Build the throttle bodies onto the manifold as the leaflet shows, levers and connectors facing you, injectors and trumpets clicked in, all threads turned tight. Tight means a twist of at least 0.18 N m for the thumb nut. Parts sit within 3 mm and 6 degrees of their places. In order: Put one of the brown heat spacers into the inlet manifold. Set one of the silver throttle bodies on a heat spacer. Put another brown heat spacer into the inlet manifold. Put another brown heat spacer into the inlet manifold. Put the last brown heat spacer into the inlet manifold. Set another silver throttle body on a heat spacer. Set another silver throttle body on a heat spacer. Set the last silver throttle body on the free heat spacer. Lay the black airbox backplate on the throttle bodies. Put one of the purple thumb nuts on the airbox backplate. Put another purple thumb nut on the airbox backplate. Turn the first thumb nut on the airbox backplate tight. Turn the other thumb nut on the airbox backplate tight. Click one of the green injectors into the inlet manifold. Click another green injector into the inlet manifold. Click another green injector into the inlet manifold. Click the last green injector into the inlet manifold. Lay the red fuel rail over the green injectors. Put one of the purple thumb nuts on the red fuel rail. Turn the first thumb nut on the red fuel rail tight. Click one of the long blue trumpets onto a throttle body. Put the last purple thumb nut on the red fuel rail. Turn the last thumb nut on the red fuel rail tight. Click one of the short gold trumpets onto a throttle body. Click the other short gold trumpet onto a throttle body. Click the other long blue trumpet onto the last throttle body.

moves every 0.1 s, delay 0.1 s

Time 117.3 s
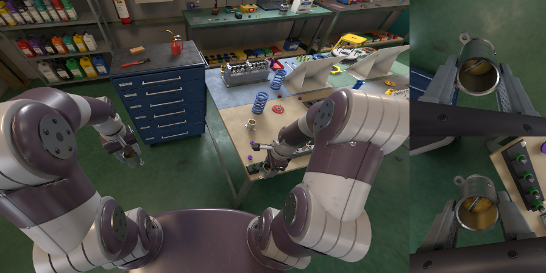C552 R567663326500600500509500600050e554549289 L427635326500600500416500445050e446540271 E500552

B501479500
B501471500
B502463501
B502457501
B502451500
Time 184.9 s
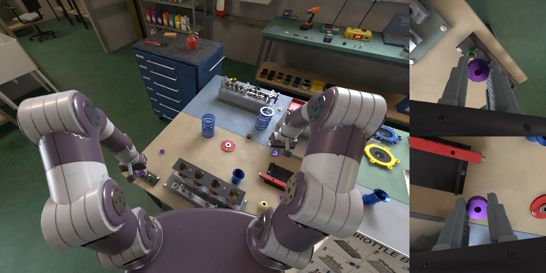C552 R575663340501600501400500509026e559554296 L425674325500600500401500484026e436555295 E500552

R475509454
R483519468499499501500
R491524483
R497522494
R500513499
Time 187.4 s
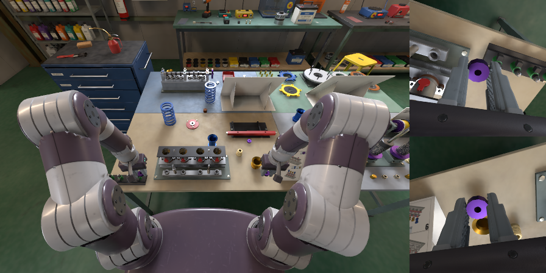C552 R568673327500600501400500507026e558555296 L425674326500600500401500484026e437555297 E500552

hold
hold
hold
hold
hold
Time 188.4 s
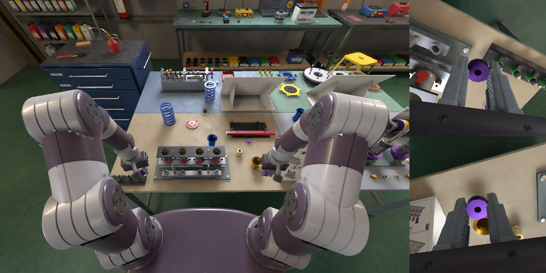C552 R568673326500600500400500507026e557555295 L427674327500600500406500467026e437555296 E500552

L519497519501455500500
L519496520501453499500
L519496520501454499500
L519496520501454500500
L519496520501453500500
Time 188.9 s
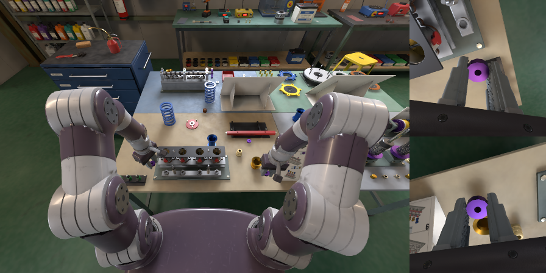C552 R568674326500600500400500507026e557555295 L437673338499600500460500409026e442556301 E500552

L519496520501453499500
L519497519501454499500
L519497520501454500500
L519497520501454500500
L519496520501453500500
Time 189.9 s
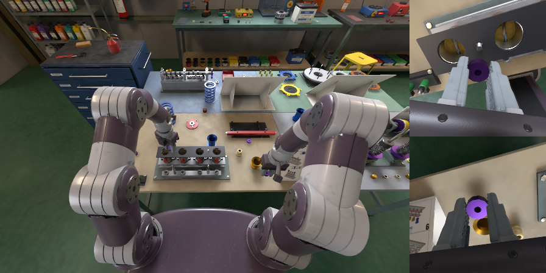C552 R568674326500600500400500507026e557555295 L455673358500600500591500459026e452563311 E500552

L501504500500497500500
hold
hold
L500505503
L501510506
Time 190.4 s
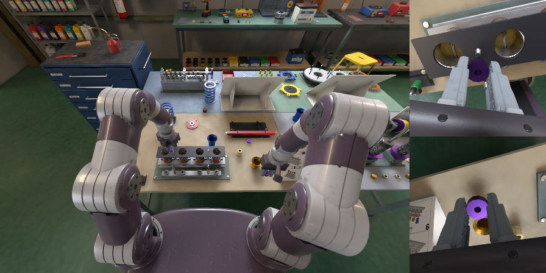C552 R568673326500600500400500507026e557555295 L456675358500600500593500464026e453565313 E500552

L501510505
L500508502
L500507499501500500500
L500507498
L500505499
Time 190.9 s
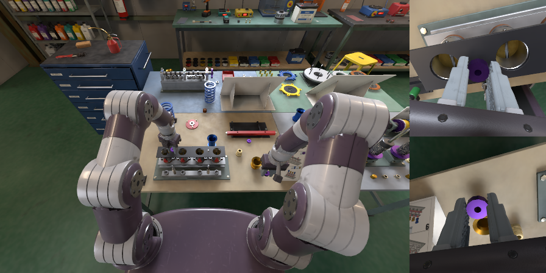C552 R568674326500600500400500507026e557555295 L456680360500600500593500464026e453569316 E500552

hold
hold
L500501499500522500500
L500501499500545500500
L500501499500556500500
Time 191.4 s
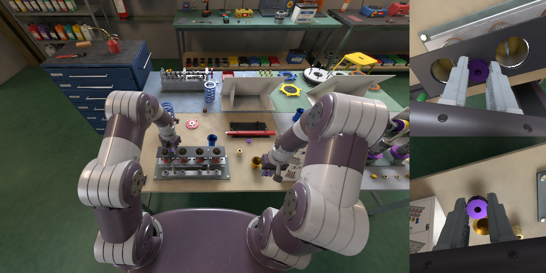C552 R568674326500600500400500507026e557555295 L456681361500600500584500445026e453569317 E500552

L500501499500557500500
L500501498500556500500
L500501498500556500500
L500501498499556500500
L500501498499557500500
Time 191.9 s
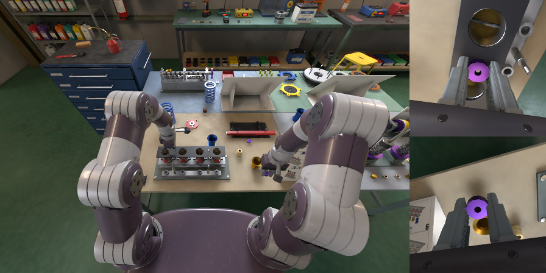C552 R568674326500600500400500507026e557555295 L456681361500600501497501400026e453569316 E500552

L500501498500557500500
L500501497499557500500
L500501497499556501500
L500501497499556500500
L500501497499556500500
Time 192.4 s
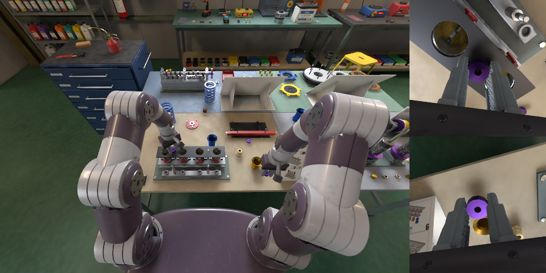C552 R568674326500600500400500507026e557555295 L456681361500600501409501459026e453569316 E500552

L500501497499556501500
L499501496499556501500
L499501496499557500500
L499501496499557501500
L499500497499557501500
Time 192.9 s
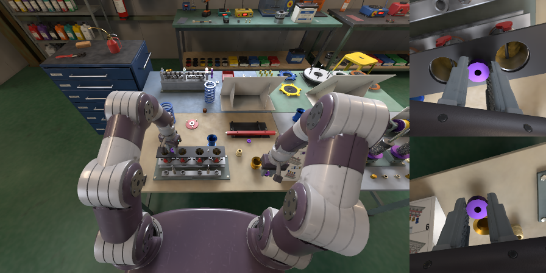C552 R568674326500600500400500507026e557555294 L456681361500600501418500557026e453569316 E500552

L498500497499556501500
L498500497500556500500
L498500497500557500500
L498500497499557501500
L498500497500557501500
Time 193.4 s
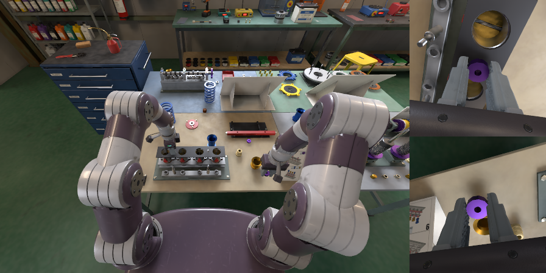C552 R568674326500600500400500507026e556555294 L456681361501600500496500600026e453569316 E500552

L498500498500556501500
L498500498499556501500
L498500498500556500500
L498500498500557500500
L498500499500553501500
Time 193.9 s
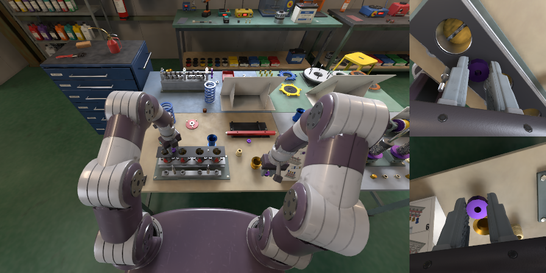C552 R568674326500600500400500507026e557555295 L456681360500600500583499556026e453570317 E500552

L498500499500533501500
L499500499500512500500
hold
hold
L499500499500500501511
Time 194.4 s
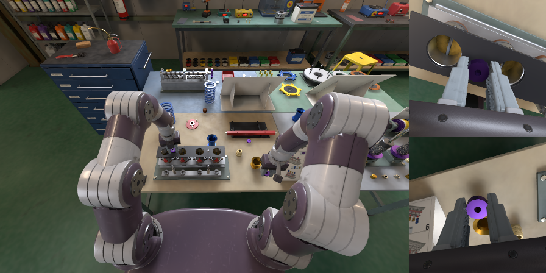C552 R568674326500600500400500507026e557555295 L456681360500600500598500520026e453570317 E500552

hold
hold
hold
L499499499500497500500
L499499499500478500500
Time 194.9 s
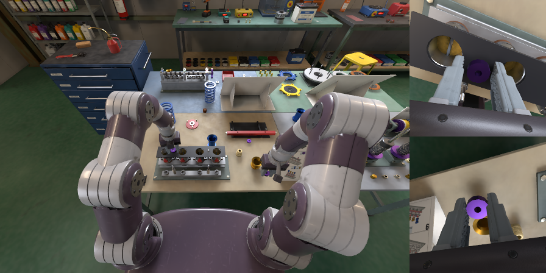C552 R568674326500600500400500507026e557555295 L456681360500600500598500520037e453570317 E500552

L500499499500456500500
L500499499500446500500
L500499499500444500500
L500499499501444500500
L500499499501444500500
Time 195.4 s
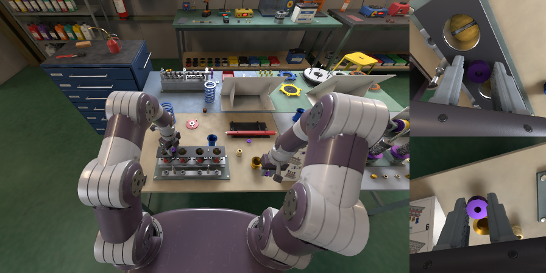C552 R568674326500600500400500507026e557555295 L456681360500600500552500586037e453570317 E500552

L500500499500444500500
L499500499500444500500
L499499499500444500500
L500499499500444500500
L500499499500444500500
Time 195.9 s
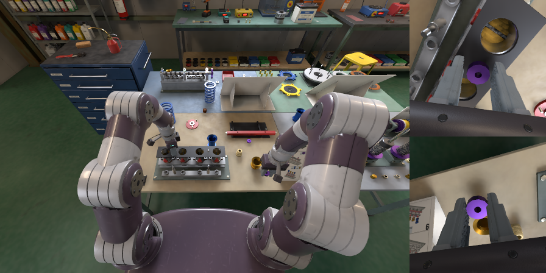C552 R568674326500600500400500507026e557555295 L456681360500600500453500588037e453570317 E500552

L500499499500444500500
L500499499501444500500
L500499499501444500500
L499499499500444500500
L499500499500444500500
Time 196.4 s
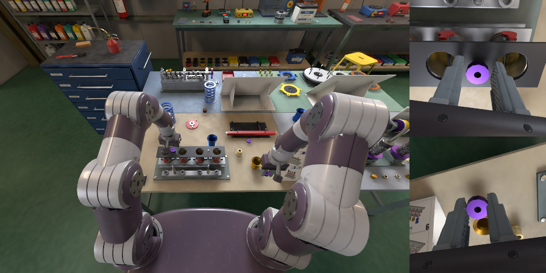C552 R568674326500600500400500507026e557555295 L456681360500600500400500506037e453570316 E500552

L500500499500444500500
L500499499500444500500
L500499499501444500500
L500499499501444500500
L500499499501445500500
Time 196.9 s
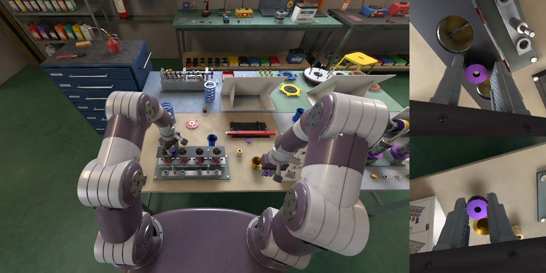C552 R568674326500600500400500507026e557555295 L456681360500600500444500417037e453570317 E500552

L499499500500444500500
L499499499500444500500
L500499499501444500500
L500499499501444500500
L500499499500444500500
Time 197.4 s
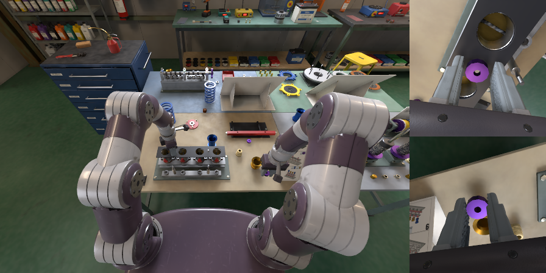C552 R568674326500600500400500507026e557555295 L456681360500600500542500409037e453570316 E500552

L500499499500444500500
L500500499501448500500
L500500499501467500500
L499499499500488500500
hold
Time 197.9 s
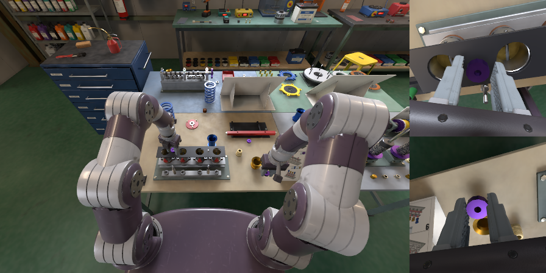C552 R568674326500600500400500507026e557555295 L456681360500600500594500467037e453570316 E500552

L500499499500500500463
hold
hold
hold
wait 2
L500500499500523500500
